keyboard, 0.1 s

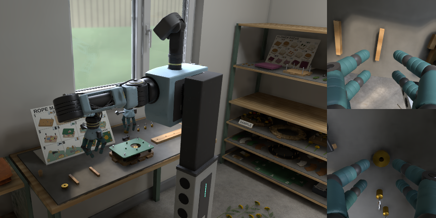R -197 772 1748, 0 100 1, -48 -1 88, 32, tips 19 -25 130, 19 23 130, -19 31 131, -19 -32 131. L -311 696 1260, 0 100 0, 63 0 78, 34, tips 18 25 131, 19 -25 131, -19 -26 131, -19 25 131. Base. Camera 820, 1 34 94, 100 -4 0

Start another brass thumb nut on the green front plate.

R> z3 thumb 0 -7 2 index 0 11 2 middle 0 8 2 ring 0 -7 2 L> x1
